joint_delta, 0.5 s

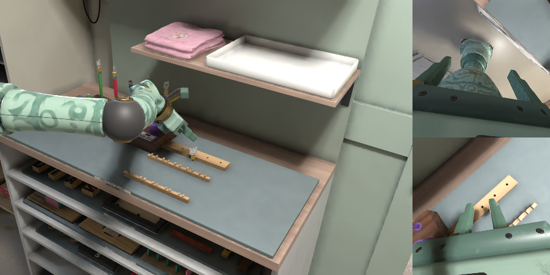R joints 90 93 -99 104 62 -75 -75, 432 -648 966, 38 -57 -73, -83 -56 0, 30. L joints 130 13 -84 100 164 -118 131, 349 -2 1213, 0 0 -100, 0 -100 0, 110. Torso joints 325. Base. Camera -634 -789 1609, 85 7 -52, 11 -99 5

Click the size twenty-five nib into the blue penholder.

R488500495472515521489500 B500500500
